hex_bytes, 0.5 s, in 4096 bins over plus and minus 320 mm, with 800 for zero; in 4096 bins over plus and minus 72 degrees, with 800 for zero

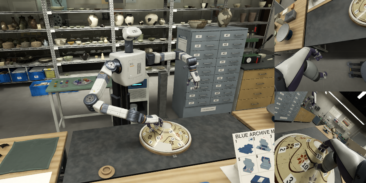R 119 743 1088, 37 92 14, 85 -40 35, 46, tips 15 16 124, 24 77 126, 6 76 125, -10 42 56, -22 42 51. L 466 637 1553, -23 94 25, -62 -34 71, 51, tips 15 -14 125, 24 -80 125, 7 -80 125, -10 -40 66, -22 -39 59. Base. Camera 849, -1 40 92, 100 2 0

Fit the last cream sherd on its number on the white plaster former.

8028098077EB7F880DAD37FF7D780180281180080280B80280080080080080080080080080080080080076E800800800800800800800800800800800800800800800800800800
